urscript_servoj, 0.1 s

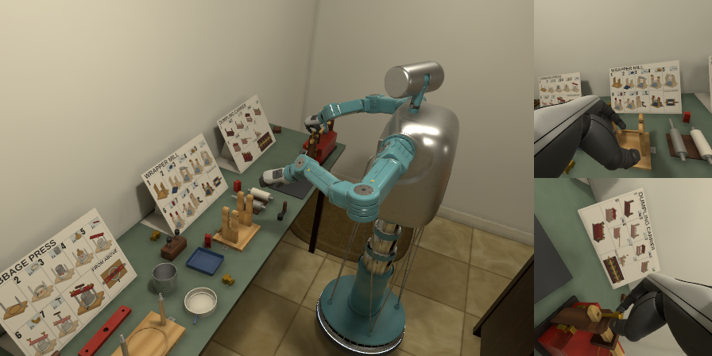R joints 65 46 -73 112 24 -98 50, 503 -289 212, -2 -50 -87, 100 -3 0, 4, tips 16 32 124, 16 57 125, 7 45 63. L joints 37 90 -43 129 49 -48 95, 449 347 277, 25 -43 -87, -87 -50 0, 26, tips 15 -19 124, 15 -75 125, 6 -44 74. Torso joints 403. Base. Camera -41 1517 1175, 33 -76 -56, -90 -44 7
servoj([1.1420, 0.7965, -1.2774, 1.9511, 0.4272, -1.7125, 0.8654]) # right
rq_move(245) # right
set_thumb([0.016, 0.032, 0.124]) # right
set_index([0.016, 0.057, 0.125]) # right
set_middle([0.007, 0.045, 0.063]) # right
servoj([0.6541, 1.5663, -0.7572, 2.2452, 0.8611, -0.8386, 1.6538]) # left
rq_move(186) # left
set_thumb([0.015, -0.019, 0.124]) # left
set_index([0.015, -0.075, 0.125]) # left
set_middle([0.006, -0.044, 0.074]) # left
set_torso([0.403])
set_base([0.000, 0.000, 0.0000])

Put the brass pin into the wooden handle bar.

servoj([1.1354, 0.7954, -1.2838, 1.9508, 0.4110, -1.7091, 0.8717]) # right
rq_move(254) # right
set_thumb([0.017, 0.041, 0.121]) # right
set_index([0.018, 0.047, 0.123]) # right
set_middle([0.006, -0.044, 0.075]) # left
